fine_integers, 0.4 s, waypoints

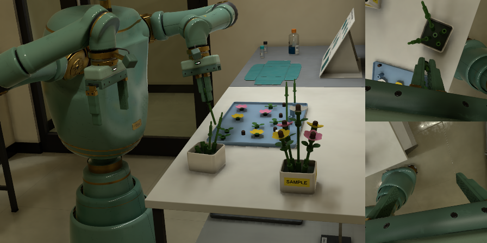R 361 -440 1083, 0 0 -100, 0 -100 0, 110. L 441 -43 1005, 21 -17 -96, -97 -14 -18, 8. Base. Camera 1047 -1428 1457, -42 84 -33, 90 42 -8
36138,-44038,108333,31386,21,-21,11000,44115,-4269,100477,-23250,20532,-4194,754,0,0,0

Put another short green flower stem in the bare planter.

36126,-44065,108322,31403,20,-4,11000,41432,-12493,99429,-22642,20782,-4338,0,1,-14,0
